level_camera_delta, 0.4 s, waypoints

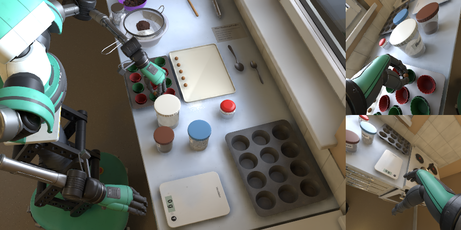R -172 1145 481, 0 100 0, 100 0 10, 96, tips 15 -12 123, 21 106 124, 4 106 125, -13 107 122, -28 104 102. L -98 1286 1027, 0 100 0, -87 0 49, 10, tips 16 -33 124, 24 -59 126, 6 -57 125, -9 -40 62, -21 -39 56. Base. Camera 1338, -2 82 58, 100 2 0

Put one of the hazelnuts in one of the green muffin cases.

R501500500 L500504500500501500504t500503500i500498500m500497500r500500501l500500502 B500501500
